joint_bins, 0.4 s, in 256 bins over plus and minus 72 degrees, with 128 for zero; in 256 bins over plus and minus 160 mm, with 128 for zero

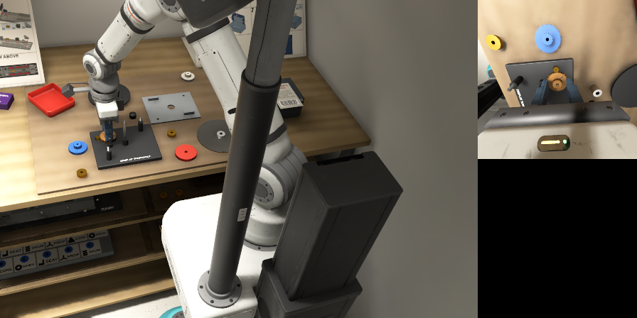R joints -34 35 110 0 35 -56, 479 282 49, 0 0 -100, 100 1 0, 35. Torso joints 480. Base. Camera -541 402 981, 63 -33 -70, -34 -93 13

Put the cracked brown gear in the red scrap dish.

128 128 128 128 128 128 1 128 128 128 128
